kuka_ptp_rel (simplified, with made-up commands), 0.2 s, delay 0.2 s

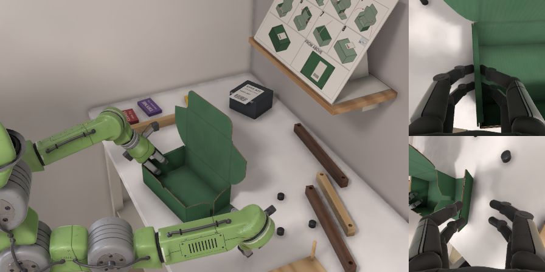R joints 26 6 66 26 79 -115 102, 610 -272 69, 32 56 -76, 18 -83 -54, 47, tips 18 -32 147, 18 32 147, -18 31 147, -18 -31 147. L joints -11 -29 85 46 18 -80 121, 603 115 47, 57 -4 -82, -6 -100 0, 3, tips 19 9 144, 18 -10 144, -18 -8 144, -18 11 142. Torso joints 699. Base. Camera -39 -1045 1125, 46 66 -59, 82 -57 0

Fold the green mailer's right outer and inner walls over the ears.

R: PTP_REL {A1 0.02, A2 -0.05, A3 -0.09, A4 0.01, A5 0.13, A6 0.39, A7 -0.09}
R: GRIP(47.7)
L: GRIP(0.0)
